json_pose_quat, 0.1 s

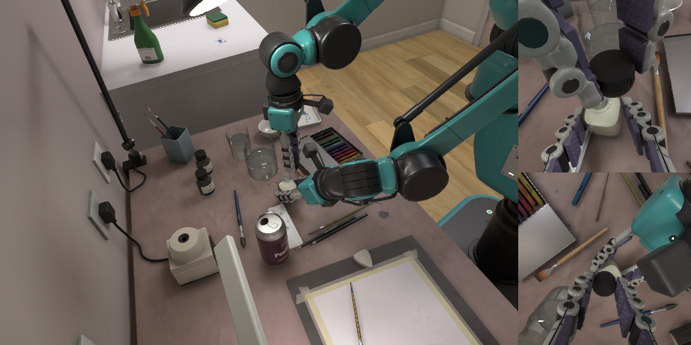R 598 -357 879, 0 0 -100, 85 53 0, 28. L 616 -358 789, 8 -77 -64, -100 -10 0, 44. Camera 948 117 1408, -35 -64 -69, -80 59 -14
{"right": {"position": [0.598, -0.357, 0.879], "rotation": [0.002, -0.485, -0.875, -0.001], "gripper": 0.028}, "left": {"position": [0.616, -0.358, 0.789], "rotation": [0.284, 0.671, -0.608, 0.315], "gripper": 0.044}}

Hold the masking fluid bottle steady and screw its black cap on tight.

{"right": {"position": [0.609, -0.354, 0.867], "rotation": [0.001, -0.485, -0.875, -0.002], "gripper": 0.001}, "left": {"position": [0.609, -0.351, 0.789], "rotation": [0.285, 0.671, -0.609, 0.313], "gripper": 0.035}}
